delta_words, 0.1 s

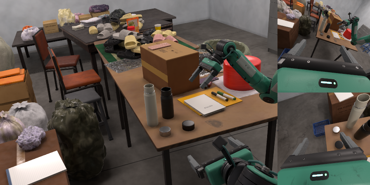R 210 587 1308, -71 65 -28, -30 7 95, 101. L 140 503 666, -20 23 95, 94 -21 25, 110. Camera 870, -5 42 91, 99 11 0

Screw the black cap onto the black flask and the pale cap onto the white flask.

R left 3 down 49 away 14 tipaway 11 cw 4 tipright 6 close 4 L right 0 tipaway 0
